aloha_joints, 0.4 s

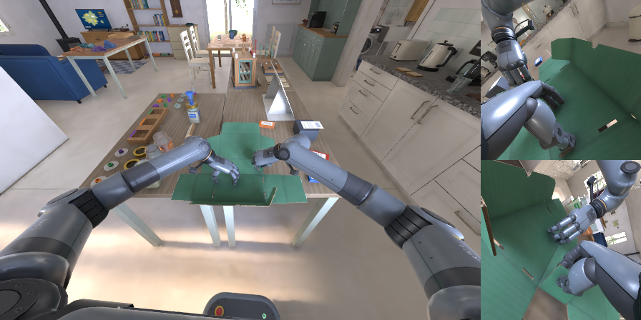R joints 44 41 -49 94 73 -51 -54, 630 -54 874, 39 3 -92, -3 100 2, 0, tips 12 42 122, 24 55 124, 6 55 126, -13 56 123. L joints 43 46 -49 92 89 -63 -49, 567 103 839, 1 -1 -100, -6 100 -1, 63, tips 17 -7 124, 27 -86 125, 6 -86 124, -16 -86 121. Torso joints 663. Base. Head 4 45. Camera 128 5 1420, 70 5 -71, 7 -100 0
[0.750, 0.809, -0.853, 1.600, 1.558, -1.094, -0.860, 0.66, 0.017, -0.007, 0.124, 0.027, -0.086, 0.125, 0.006, -0.086, 0.124, -0.016, -0.086, 0.121, 0.770, 0.722, -0.853, 1.633, 1.280, -0.893, -0.949, 0.00, 0.012, 0.042, 0.122, 0.024, 0.055, 0.124, 0.006, 0.055, 0.126, -0.013, 0.056, 0.123, 0.663, 0.000, 0.000, 0.000, 0.069, 0.792]

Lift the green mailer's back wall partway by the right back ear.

[0.746, 0.805, -0.855, 1.592, 1.561, -1.091, -0.870, 0.62, 0.017, -0.009, 0.124, 0.027, -0.085, 0.125, 0.006, -0.086, 0.124, -0.016, -0.086, 0.121, 0.770, 0.711, -0.855, 1.612, 1.289, -0.883, -0.975, 0.01, 0.011, 0.039, 0.122, 0.024, 0.058, 0.125, 0.006, 0.058, 0.126, -0.013, 0.059, 0.122, 0.663, 0.000, 0.000, 0.000, 0.067, 0.794]
